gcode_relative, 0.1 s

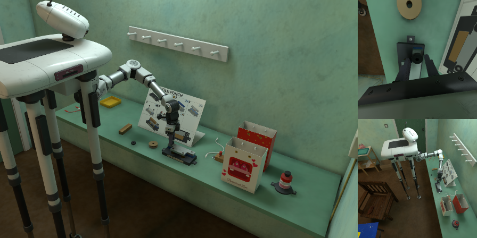R 534 -340 837, 1 -1 -100, 96 29 1, 36. Base. Camera -726 -1129 1834, 75 44 -50, 53 -85 4

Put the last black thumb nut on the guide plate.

G91 G1 X0.6 Y0.8 Z3.4 A-1.8 B-1.0 C5.2 S36.2
